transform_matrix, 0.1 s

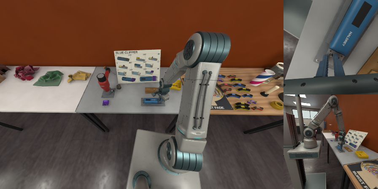R 456 72 40, 0 0 -100, 76 65 0, 12. Base. Camera -4 161 730, 58 10 -81, 16 -99 0
matrix: -0.650 0.760 0.005 0.456 0.760 0.650 -0.003 0.072 -0.005 0.002 -1.000 0.040; gripper: 0.012
base: 0.000 0.000 0.000

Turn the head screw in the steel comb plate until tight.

matrix: -0.737 0.675 0.005 0.457 0.675 0.737 -0.003 0.073 -0.005 0.001 -1.000 0.040; gripper: 0.000
base: 0.000 0.000 -0.001
